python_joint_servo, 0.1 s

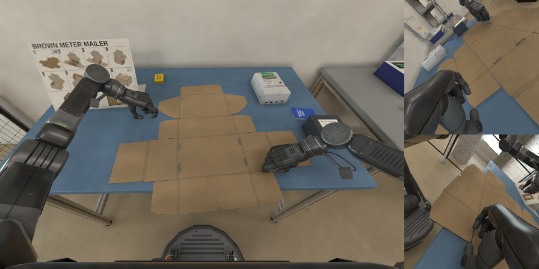R joints 42 73 -59 108 117 -62 -78, 330 -255 869, -1 14 -99, -9 99 14, 18, tips 17 24 107, 17 70 108, 6 44 74, -10 40 66, -21 39 60. L joints 60 34 -40 60 96 -90 -75, 545 227 928, 0 -14 -99, 0 99 -14, 18, tips 17 -24 107, 17 -70 108, 6 -44 74, -10 -40 66, -21 -39 60. Torso joints 316. Base. Head 0 50. Camera 81 -1 1401, 62 0 -78, 0 -100 0
right.servo_j([0.730, 1.266, -1.029, 1.885, 2.041, -1.080, -1.365])
right.gripper.move(0.018)
right.move_thumb(0.017, 0.024, 0.107)
right.move_index(0.017, 0.070, 0.108)
right.move_middle(0.006, 0.044, 0.074)
right.move_ring(-0.010, 0.040, 0.066)
right.move_little(-0.021, 0.039, 0.060)
left.servo_j([1.044, 0.600, -0.701, 1.048, 1.678, -1.571, -1.312])
left.gripper.move(0.018)
left.move_thumb(0.017, -0.024, 0.107)
left.move_index(0.017, -0.070, 0.108)
left.move_middle(0.006, -0.044, 0.074)
left.move_ring(-0.010, -0.040, 0.066)
left.move_little(-0.021, -0.039, 0.060)
torso.move(0.316)
base.move(0.000, 0.000, 0.000)
head.move(0.001, 0.871)

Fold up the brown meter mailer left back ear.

right.servo_j([0.715, 1.254, -1.035, 1.871, 2.030, -1.068, -1.379])
right.move_thumb(0.017, 0.023, 0.106)
right.move_index(0.017, 0.071, 0.108)
right.move_middle(0.006, 0.044, 0.075)
right.move_little(-0.021, 0.039, 0.059)
left.servo_j([1.044, 0.601, -0.701, 1.050, 1.678, -1.571, -1.311])
left.move_middle(0.007, -0.044, 0.074)
left.move_ring(-0.011, -0.040, 0.066)
